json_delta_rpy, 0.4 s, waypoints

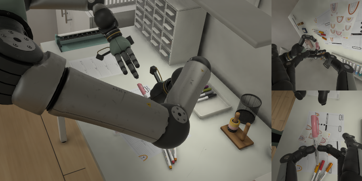R 532 8 135, -15 55 -82, 97 26 0, 4, tips 0 -13 128, 23 77 145, 0 9 130, -23 78 145. L 513 94 209, 20 -77 -60, 42 62 -66, 40, tips 0 30 145, 23 -103 129, 0 -28 147, -23 -103 129. Camera 57 -746 941, 37 67 -65, 90 -44 6

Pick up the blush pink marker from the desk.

{"right": {"position": {"x": 4.4, "y": 0.2, "z": 6.8}, "rotation": {"roll": 2.5, "pitch": 0.9, "yaw": 0.5}, "grip": 0.00, "thumb": {"thumb_x": 0.0, "thumb_y": 12.0, "thumb_z": -6.8}, "index": {"index_x": 0.0, "index_y": 0.1, "index_z": -0.1}, "middle": {"middle_x": 0.0, "middle_y": -19.1, "middle_z": -13.2}, "ring": {"ring_x": 0.0, "ring_y": 0.1, "ring_z": -0.1}}, "left": {"position": {"x": 9.1, "y": -33.3, "z": -19.7}, "rotation": {"roll": 0.0, "pitch": -0.1, "yaw": 0.1}, "thumb": {"thumb_x": 0.0, "thumb_y": -0.1, "thumb_z": 0.1}, "index": {"index_x": 0.0, "index_y": -0.4, "index_z": -0.3}, "middle": {"middle_x": 0.0, "middle_y": -0.3, "middle_z": 0.1}, "ring": {"ring_x": 0.0, "ring_y": -0.4, "ring_z": -0.3}}}
